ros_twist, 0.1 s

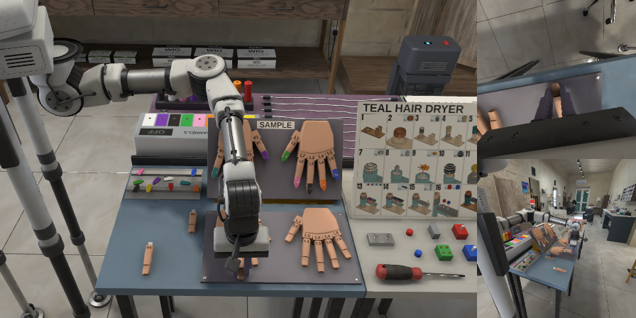R 544 -471 888, 1 0 -100, -96 29 -1, 15. Base. Camera 350 -989 1665, 26 73 -64, 95 -32 2

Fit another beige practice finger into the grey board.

twist: {linear: {x: 0.000, y: 0.003, z: -0.007}, angular: {x: 0.00, y: 0.00, z: 0.00}}
gripper: {position: 0.000}
cmd_vel: {linear: {x: 0.000, y: 0.000}, angular: {z: 0.00}}
